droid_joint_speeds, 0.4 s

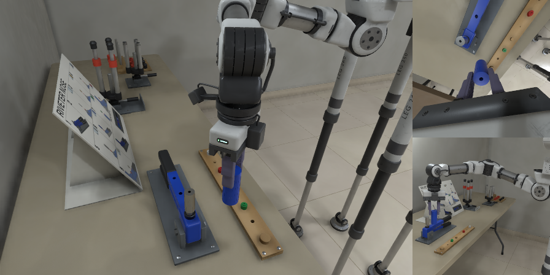R joints 6 104 -96 82 -75 86 -65, 716 340 957, -1 1 -100, -63 -77 0, 31. Torso joints 632. Base. Camera 856 709 1293, -20 -81 -55, -97 22 2

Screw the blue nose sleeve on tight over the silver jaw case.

[-0.10, -0.05, 0.12, -0.62, -0.11, 0.25, -2.35, 0.80, 0.000, 0.000, 0.000, 0.000]
